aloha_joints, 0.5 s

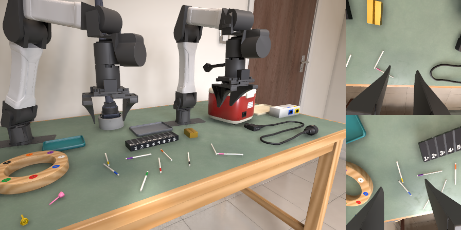R joints 48 24 77 79 92 47, 273 -22 114, 3 -3 -100, -2 100 -3, 75. L joints -8 1 101 77 91 -9, 293 346 132, 2 3 -100, 1 100 3, 45. Camera 844 -53 276, -90 35 -27, 36 93 0
[-0.147, 0.015, 1.765, 1.341, 1.596, -0.160, 0.60, 0.846, 0.414, 1.348, 1.376, 1.614, 0.826, 1.00]

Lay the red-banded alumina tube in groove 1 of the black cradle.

[0.201, 0.154, 1.756, 1.211, 1.589, 0.097, 0.61, 0.625, 0.109, 1.725, 1.300, 1.614, 0.611, 1.00]
